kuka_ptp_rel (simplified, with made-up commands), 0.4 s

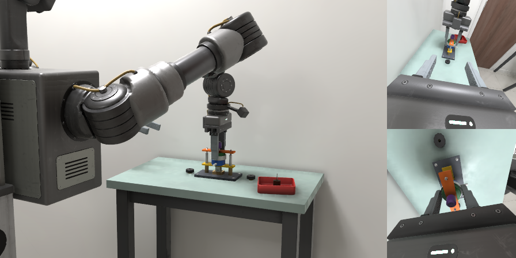R joints 120 27 -124 93 -70 25 56, 565 -263 70, 0 0 -100, -99 -11 0, 48. L joints 105 29 -124 107 15 9 -88, 541 -36 132, 11 -96 -26, -99 -11 0, 70. Torso joints 562. Base. Camera -719 -887 379, 86 48 -16, 48 -87 1

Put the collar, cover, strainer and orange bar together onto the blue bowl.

R: PTP_REL {A1 -0.74, A2 0.05, A3 -0.03, A4 0.03, A5 0.39, A6 -0.67, A7 0.13}
R: GRIP(42.7)
